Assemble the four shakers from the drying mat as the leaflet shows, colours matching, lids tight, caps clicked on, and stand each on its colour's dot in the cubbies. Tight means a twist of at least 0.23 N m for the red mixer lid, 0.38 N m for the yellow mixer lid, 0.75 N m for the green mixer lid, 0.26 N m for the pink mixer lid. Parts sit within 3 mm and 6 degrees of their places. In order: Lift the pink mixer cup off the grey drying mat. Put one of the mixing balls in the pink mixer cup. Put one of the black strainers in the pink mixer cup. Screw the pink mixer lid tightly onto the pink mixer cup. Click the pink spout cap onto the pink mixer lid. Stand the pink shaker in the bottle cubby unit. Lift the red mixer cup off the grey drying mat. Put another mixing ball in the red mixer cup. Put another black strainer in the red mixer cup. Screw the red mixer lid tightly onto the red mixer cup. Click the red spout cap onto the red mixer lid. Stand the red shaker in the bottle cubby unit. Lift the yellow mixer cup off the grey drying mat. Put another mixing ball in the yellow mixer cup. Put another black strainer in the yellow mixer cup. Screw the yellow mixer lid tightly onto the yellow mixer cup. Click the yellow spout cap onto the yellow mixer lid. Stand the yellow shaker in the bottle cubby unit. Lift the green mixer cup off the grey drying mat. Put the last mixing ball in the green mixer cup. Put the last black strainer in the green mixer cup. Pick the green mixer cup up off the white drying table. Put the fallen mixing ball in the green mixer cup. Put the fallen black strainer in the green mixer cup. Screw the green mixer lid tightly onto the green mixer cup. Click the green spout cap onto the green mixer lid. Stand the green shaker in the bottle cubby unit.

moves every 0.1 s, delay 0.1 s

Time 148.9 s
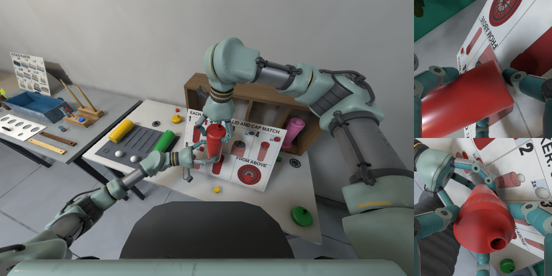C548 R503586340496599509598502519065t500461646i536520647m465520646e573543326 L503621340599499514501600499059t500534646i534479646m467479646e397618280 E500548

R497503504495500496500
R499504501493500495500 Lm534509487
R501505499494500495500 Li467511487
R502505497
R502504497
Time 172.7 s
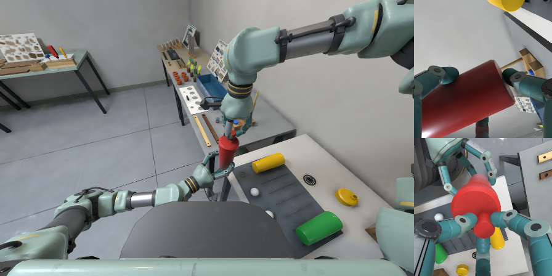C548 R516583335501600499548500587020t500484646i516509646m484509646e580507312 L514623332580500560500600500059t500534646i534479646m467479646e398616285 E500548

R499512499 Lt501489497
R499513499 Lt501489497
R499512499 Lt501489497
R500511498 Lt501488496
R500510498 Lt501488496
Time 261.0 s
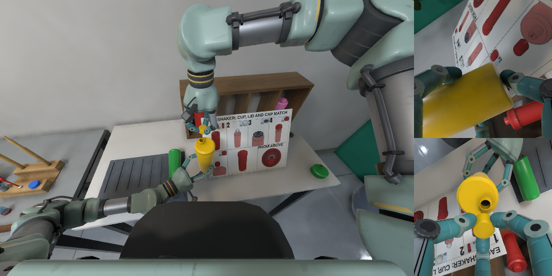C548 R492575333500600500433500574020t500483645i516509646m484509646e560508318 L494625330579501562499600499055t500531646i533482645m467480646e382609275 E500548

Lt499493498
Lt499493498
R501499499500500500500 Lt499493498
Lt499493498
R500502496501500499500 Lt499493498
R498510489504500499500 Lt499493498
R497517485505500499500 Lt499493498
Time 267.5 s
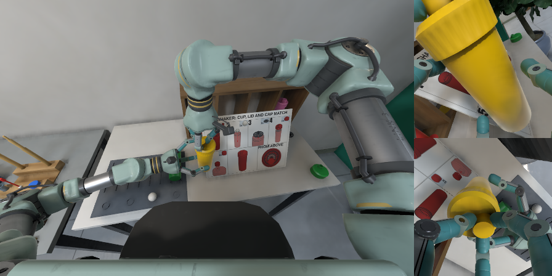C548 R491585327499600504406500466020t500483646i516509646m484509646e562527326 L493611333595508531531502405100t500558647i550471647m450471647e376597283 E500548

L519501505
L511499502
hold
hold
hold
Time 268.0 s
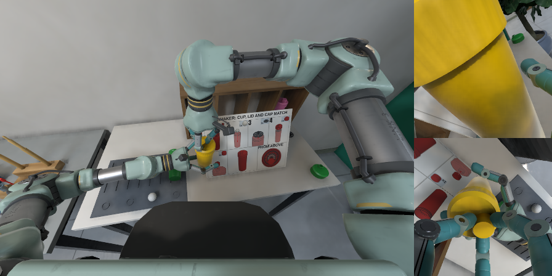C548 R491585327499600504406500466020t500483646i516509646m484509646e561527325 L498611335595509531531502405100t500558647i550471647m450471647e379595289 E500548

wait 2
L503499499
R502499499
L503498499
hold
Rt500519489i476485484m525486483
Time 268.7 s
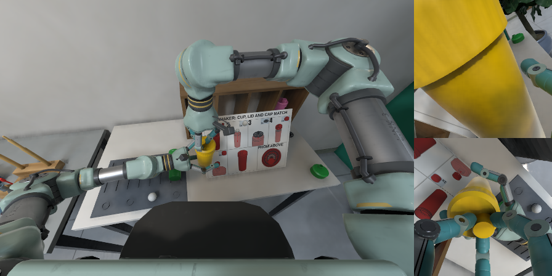C548 R491585327499600504406500466020t500483646i516509646m484509646e562527325 L499611335595509531531502405100t500558647i550471647m450471647e379594289 E500548

hold
hold
hold
hold
Lt500490500i492504500m507504500
Lt500486500i489506500m510506500
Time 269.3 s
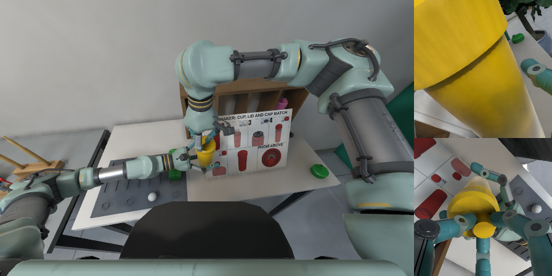C548 R491585327499600504406500466020t500483645i516509646m484509646e562527325 L499611335595509531531502405096t500556647i549472647m451472647e379594290 E500548

Lt500489500i489506500m510506500
Lt500492500i490506500m510506500
Lt500489500i490506500m510506500
Lt500488500i490506500m510506500
Lt500487500i490506500m511506500
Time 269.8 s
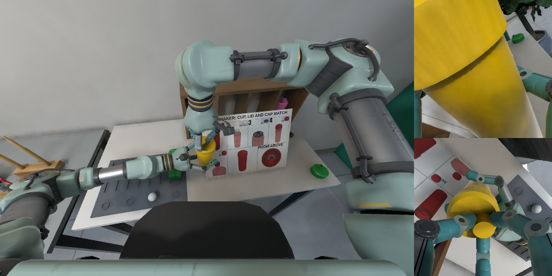C548 R491585327499600504406500466020t500483645i516508646m485509646e562527325 L499611335595509531531502405060t500537647i532481647m466480647e379594290 E500548

Lt500502500i489506500m511506500
Rt500519490i475487484m524485484 Lt500503499i501500500m511508500
Lt500494498i499501499m500503499
Lt500486497i498503498m499502498
Lt500485497i490506496m506505496
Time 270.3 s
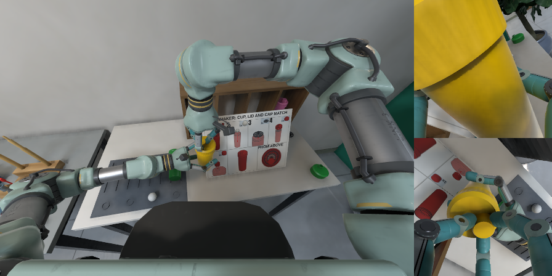C548 R491585327499600504406500466020t500483646i516509646m485509646e562527325 L499611335595509531531502405050t500538647i527484646m474483647e379594289 E500548

Lm507507497
hold
Li496505500m504507499
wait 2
Li497505499m502507499
Rt500515493i481490489m518488489
Rt500505498i493496497m507496497
Rt500499500i501500500m499500500
Rt500498500i502501500m499501500
Rt500497500i502501500m498501500 Lm502508498
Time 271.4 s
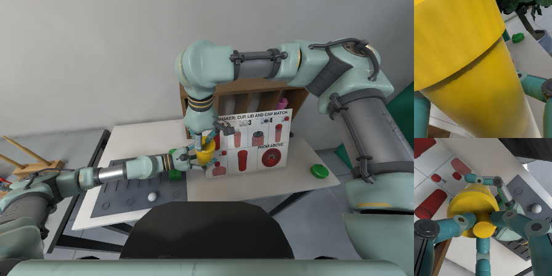C548 R491585327499600504406500466022t500481646i517509646m483510646e562527325 L499611335595509531531502405044t500535646i522485645m477483645e379594290 E500548

Rt500496500i503502500m497502500
Rt500489500i510506500m489506500
Rt500489500m489506500
Rm492504500
Rm497502500 Li499506498m502507499
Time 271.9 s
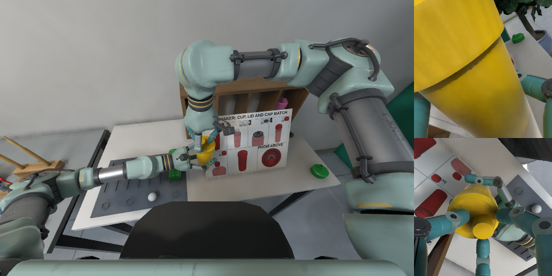C548 R491585327499600504406500466046t500469646i527515646m473516646e562527325 L499611335595509531531502405043t500535646i521485645m477484645e379594289 E500548

R502496499500499499500i501501500
R505482503502496497500
R511467509504492493500e497476493
R524464522506486487500i500501500e499473492 Lt500489497i501505500
R537472535507480481500 L499497497
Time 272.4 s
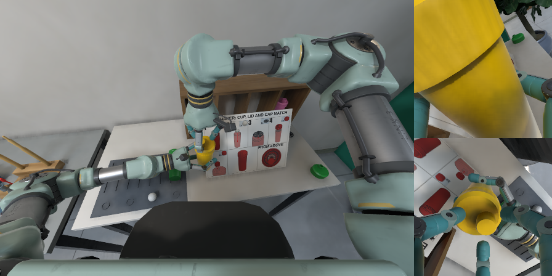C548 R493579329503600506408505461050t500468646i528516646m471517646e561521324 L499611335595509531531502405043t500535646i521485644m477484645e379594289 E500548

R547487545505475476500 L489492489
R552498550503472473500 L476486481500501500500m501507500
R553504552497469470500 L464481472500502500500
R552506553492467469500e492504502 L458477468
R549507555484463467500e484502502 L461478469501502500500
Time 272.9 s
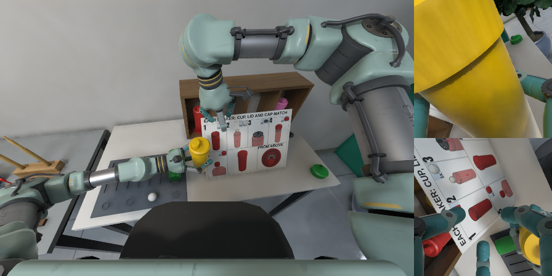C548 R512576347531594516434533433050t500468646i528517646m471517646e561520323 L491608330595509530530502405044t500534646i522485645m476483646e371593279 E500548

R547508556478460467500e476502503 L467481474501502500500
R545509557471458467500e468506505 L480487482
R541511554467458469500e464513507
R533517543469464474500e469522508
R523521529474471480500e476526508 Li501506500
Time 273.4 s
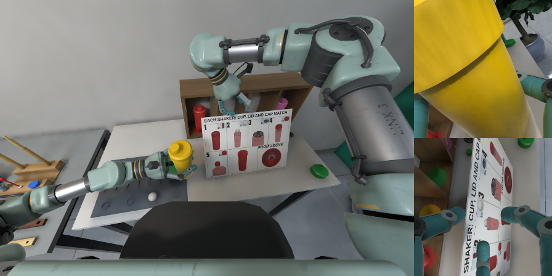C548 R529578368559580512487524404050t500468646i528517646m471517646e554520324 L481602322595508529529503404044t500534646i522485645m476483646e365591268 E500548

R513518514484482487500e486523506
R507510505492490493500
hold
hold
hold
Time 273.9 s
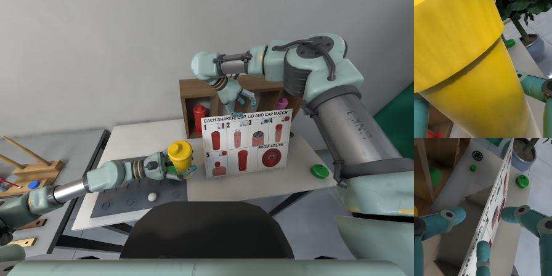C548 R535584375570570511515500401050t500468646i528517646m471517646e548526326 L481602322595508529528503404044t500534646i522485645m476483646e365592267 E500548

hold
hold
hold
L501499499
L500499499
hold
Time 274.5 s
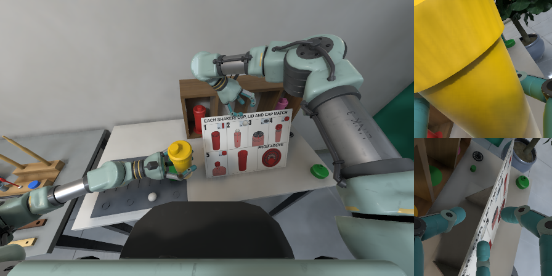C548 R535584375570570511515500401050t500468646i528517646m471517646e548527326 L480602322596508528528503404044t500534646i522485645m476483646e365592268 E500548

hold
hold
R504508496
R507518493500500501500 Li501507499m502507498
R510527489
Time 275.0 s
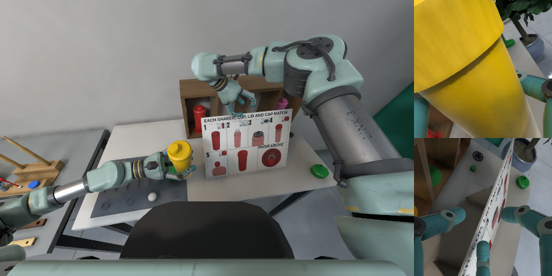C548 R535586374570570511515500401050t500468646i528517646m471517646e549527326 L480602322596508528528503404044t500534646i522485645m476483645e365592267 E500548

R512529489
R511525490 L502498499
R509520491
R506513494
hold
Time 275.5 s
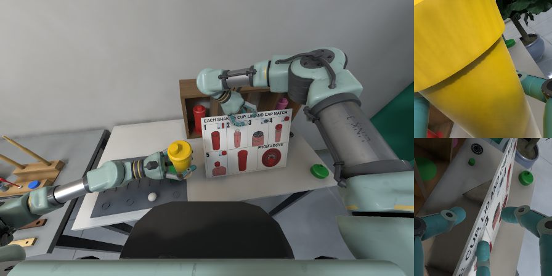C548 R539596371570571511515500401050t500468646i528517646m471517646e554532327 L480602322595508529528503404043t500534646i522486645m477484645e365592267 E500548

R502501498m500499500
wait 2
Rt500504500i496497500m503497500
hold
Rt500504500m504497500
Rt500504500i496498500m504497500
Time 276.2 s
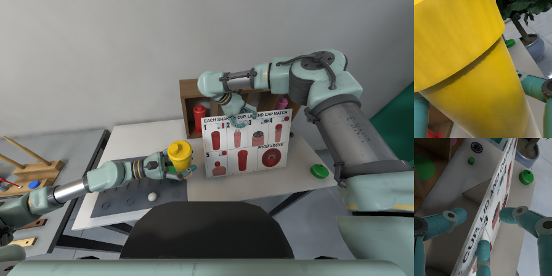C548 R539597371570571511515500401043t500471646i525514646m474516647e554533327 L480602322595508529528503404043t500534646i522486645m477484645e365592267 E500548

Rt500504500i496498500m504497500
Rt500504500i496498500m504496500
Rt500504500i496498500m504496500
Rt500504501i496498501m504496500
Rt500504500i496498500m504496499
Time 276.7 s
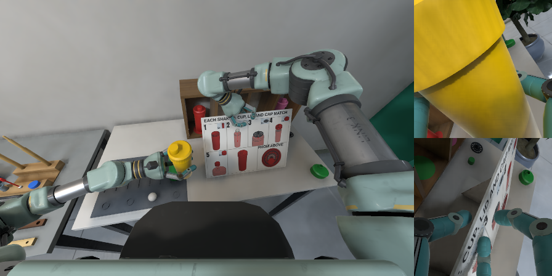C548 R539597371570571511515500401031t500477646i520512646m479514647e554533328 L480602322595508529528503404043t500534646i522486645m477484645e365592267 E500548

Rt500504500i496497500m505496500
Rt500505500i495497500m504496500
Rt500504500i495497500m504496500
Rt500505500i495497499m505496499
Rt500505500i495497499m505495499
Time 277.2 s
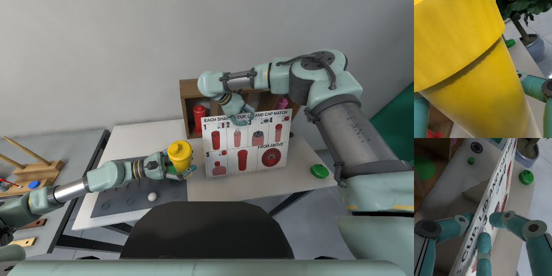C548 R539597371570571511515500401019t500483647i514508647m484511647e554533328 L480602322596508528528503404043t500534646i522486645m477484645e365592267 E500548

Rt500499500i495497500m505495500
hold
Rt500499499i496498500m505495499
Ri495497500m505495499
Rm505495499
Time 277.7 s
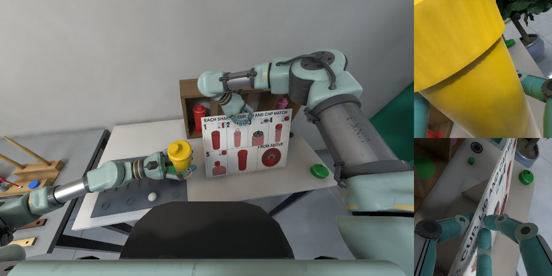C548 R539597371570571511515500401009t500483647i507504647m491507647e554533328 L480602322596508528528503404043t500534646i522486645m477484645e365592268 E500548

Rm505495500
Rt500508496i490495493m509493493
Rt500516492i481490485m518487485
Rt500522488i474487478m524484478
Rt500515493i482492487m517488487
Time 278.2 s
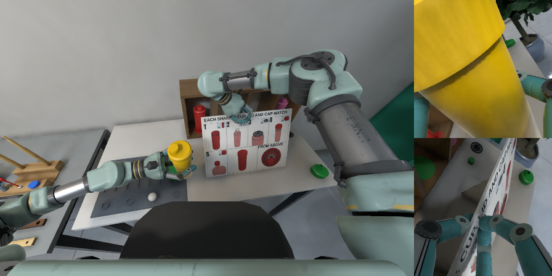C548 R539597371570571511515500401002t500485646i505500645m496504646e554533327 L480602322595508528528503404043t500534646i522486645m477484645e365592267 E500548

R501497495t500514493i483493488m516489488
R502494490501500500500
R504489482
R506485473
R507482464
R508482457t500516492i480491486m518488486
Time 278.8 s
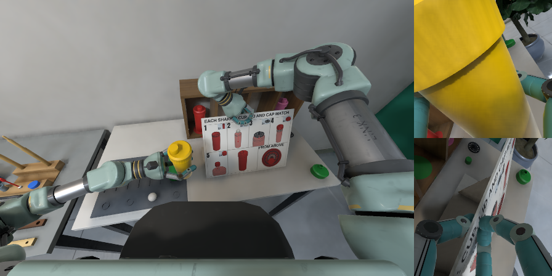C548 R540595367570571511515501401002t500485646i505500645m495504646e556529326 L480602322596508528528503404043t500534646i522486645m477484645e365592267 E500548

R508483454t500517490i478490483m521487483
R508486455t500519489i476489480m523486480
R509486457
R511484458i476488481
R515484457e516478488
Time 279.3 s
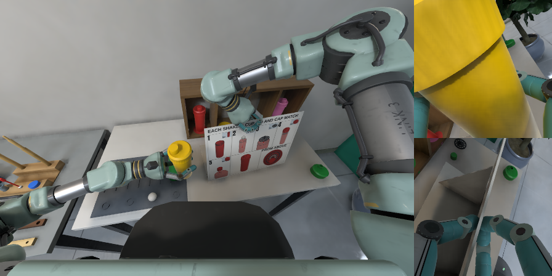C548 R542589351570571512515501401000t500487645i504500645m495503645e561516322 L480602322596508528528503404043t500534646i522486645m477484645e365592267 E500548

R519487453m523486481
R521492450
R522496447
R522498447
R522498447
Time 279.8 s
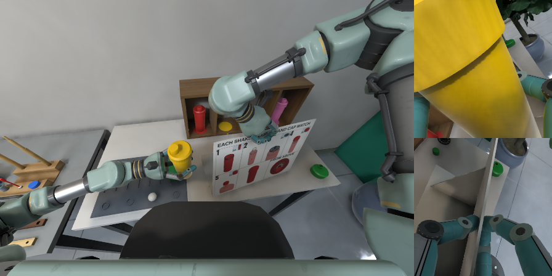C548 R550585330570571512516501401000t500488645i505500645m496504645e569506316 L480602322596508528528503404043t500534646i522486645m477484645e365592267 E500548

R521498450
R519498454
R515501466e509499496
R508506483e505508503
R502509505e504515507
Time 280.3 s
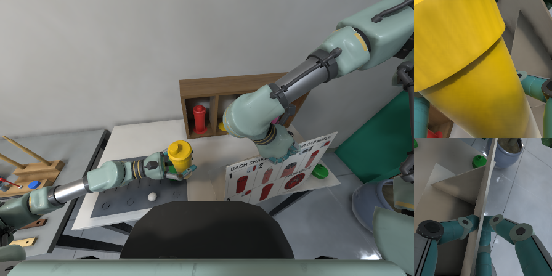C548 R556585314570571512516501401000t500488645i505500645m496504645e572503313 L480602322596508528528503404043t500534646i522486645m477484645e365592268 E500548

R497509525
R495508539
R493509547
R493511549
R493513549
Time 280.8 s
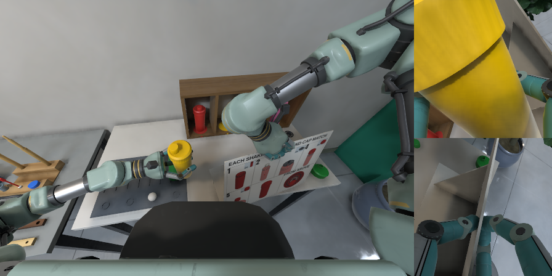C548 R556589322570571511515500401000t500487645i505500645m496504645e573508316 L480602322595508529528503404043t500534646i522486645m477484645e365592268 E500548

R494514545
R495514539
R496513531
R497511522
R499507514
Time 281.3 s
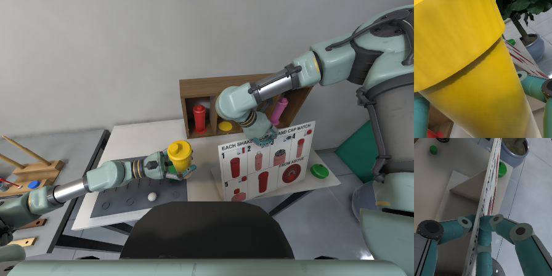C548 R553594340570570510515500401000t500487645i505500645m496504645e571517320 L480602322595508529528503404043t500534646i522486645m477484645e365592268 E500548

hold
hold
hold
hold
R501500499t500515492i480492486m517488487
Rt500505498i493497496m506496496
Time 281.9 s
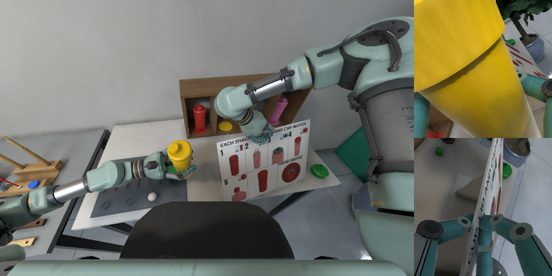C548 R552596344570570511515500401001t500486646i506499645m497504645e570520322 L480602322595508528528503404043t500534646i522486645m477484645e365592268 E500548

Rt500499500i501500500m499500500
Rt500498500i502501500m498501500
Rt500497500i502502500m497501500
Rt500496500i503503500m496501500
Rt500489500i512509501m486506501
Rt500492500i511510501m483507501
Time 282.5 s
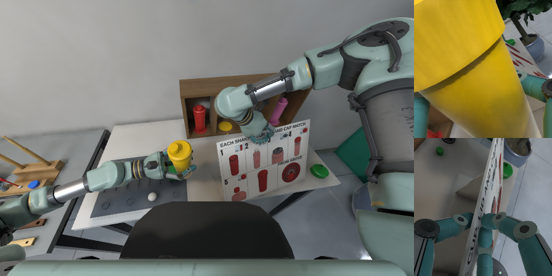C548 R552597344570571511515501401010t500481646i510501646m494507645e571520322 L480602322595508529528503404043t500534646i522486645m477484645e365592268 E500548

Rt500497501m483506501
Rt500503500m487504500
R501497500t500503500m491502500
R497489502i501501500m494500501e499498500
R496478504m497498501
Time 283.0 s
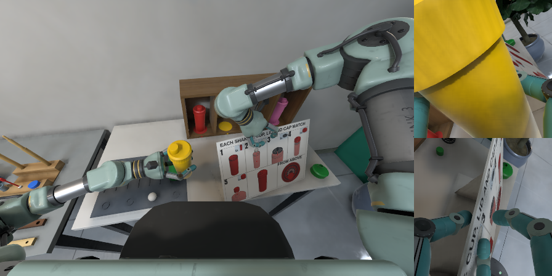C548 R552596344570571511515501401034t500477646i520511647m474516646e571520322 L480602322595508528528503404043t500534646i522486645m477484645e365592268 E500548

R502467501i500501500m499497501
R514461494m502497500
R529466484m506498500
R539474477m506499500 L501496498
R541484475m505499500 L501485497500502501500
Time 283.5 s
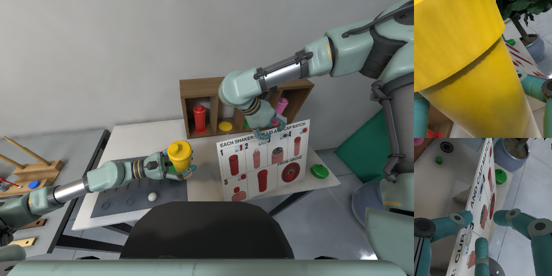C548 R558584342570571512515501401032t500477647i520511647m477512647e577511316 L480602322596508528528503404043t500534646i522486645m477484645e365592267 E500548

R536490478 L500472496500505501500
R524494485 L498455494500508501500
L496443492500510500500
L495435491500510500500
L495434490500511500500
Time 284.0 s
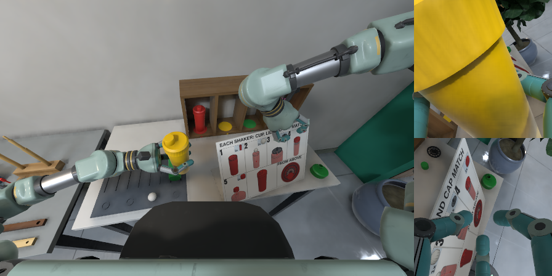C548 R567582336570571512515501401030t500477647i520511647m480511647e586508311 L479589320597509521521503402043t500534646i522486645m477484645e362584271 E500548

L496440491500509500500
L498450492500508500500
L500467495
L501482497500503500500
hold
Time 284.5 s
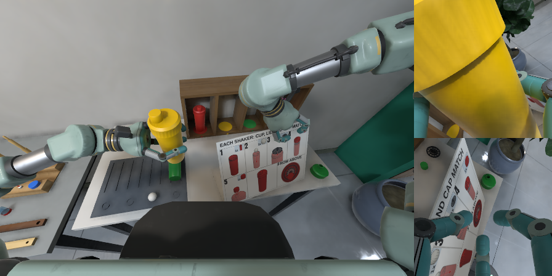C548 R567582336570571511515501401030t500477647i520511647m480511647e586508311 L478568317599509510510503401043t500534646i522486645m477484645e360573275 E500548

hold
hold
hold
B500500497
B500500487
B500500473
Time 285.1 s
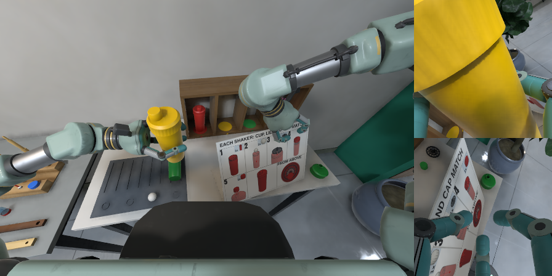C548 R567582336570571511515501401030t500477647i520511647m480511647e586508311 L478568317599509509509503400043t500534646i522486645m477484645e360573275 E500548

L501499499500500500500 B501500457
L502499499 B501499444
B501499433
B501499426
B501499421
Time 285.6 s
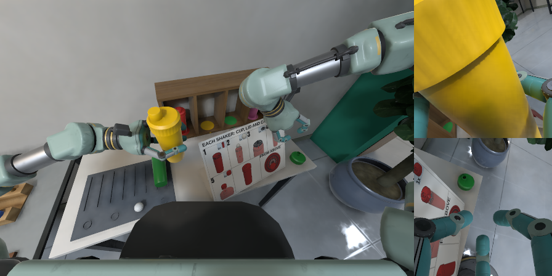C548 R567582336570571511515501401030t500477647i520511647m480511647e584508313 L478568317599509509509502400043t500534646i522486645m477484645e359573271 E500548

B501499419
B500499420
B500500425
B501500433
B501500443
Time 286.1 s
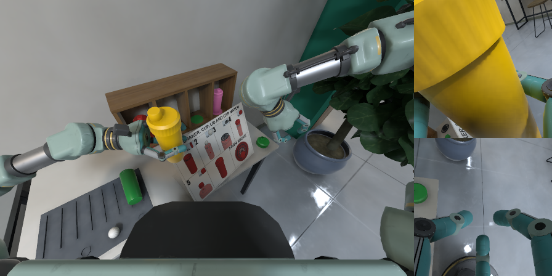C548 R567582336570571511515501401030t500477647i520511647m480511647e584508312 L478568317599509509509502400043t500534646i522486645m477484645e359573272 E500548

B501499456
B500499471
B500500486
hold
hold
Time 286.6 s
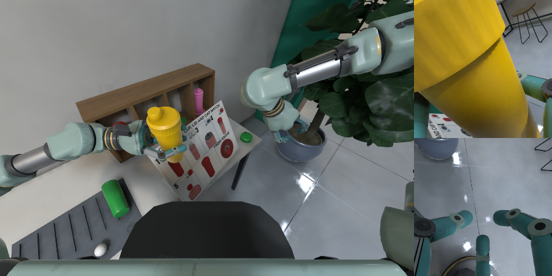C548 R567582336570571511515501401030t500477647i520511647m480511647e585508310 L478568317599509509509502400043t500534646i522486645m477484645e360573275 E500548

hold
hold
hold
hold
hold
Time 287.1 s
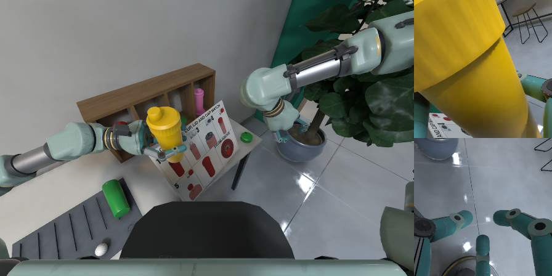C548 R567582336570571511515501401030t500477647i520511647m480511647e586508311 L478568317599509509509502400043t500534646i522486645m477484645e360573275 E500548

hold
L494499507500495499500
L487499516499489498500
L477499527499481497500
L472499533499477496500
L468500536499474496500
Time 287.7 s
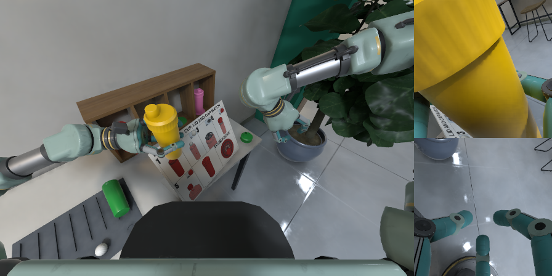C548 R567582336570571511515501401030t500477647i520511647m480511647e586508311 L475568322598507518518501402043t500534646i522486645m477484645e359573272 E500548

L467500538499473495500
L467500539500473495500
L466501539500473494500e493471495
L465506540501472495500e496479499
L465513540501472496500e500492503
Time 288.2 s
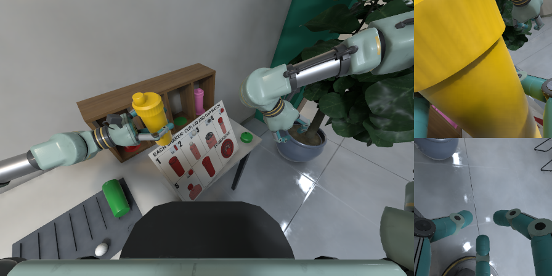C548 R567582336570571511515501401030t500477647i520511647m480511647e586508311 L460569340584500554554498416043t500534646i522486645m477484645e354562266 E500548

L466523541502472497500e503505508
L467531541502473498500e507516513
L469536541502474498500e510523517
L469538541502474498500e512527519
L470539541503474498500e515530522
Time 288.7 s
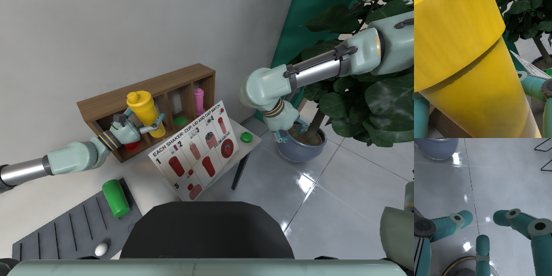C548 R567582336570571511515501401030t500477647i520511647m480511647e586508311 L447577356562496579579497438043t500534646i522486645m477484645e356565268 E500548

L470539540503474499500
L472541539503475499500
L475544537502476499500
L481549533500478500500
L488554529498481500500
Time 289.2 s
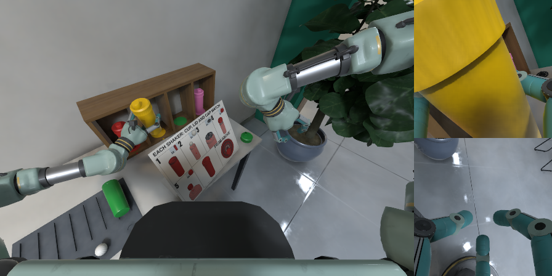C548 R567581336570571511515501401030t500477647i520511647m480511647e586508310 L434594372532492594595497468043t500534646i522486645m477484645e362577276 E500548

L494555524496484501500
L498554520495486501500
L500546516494487501500
L500539514494488501500
L498532515494487500500
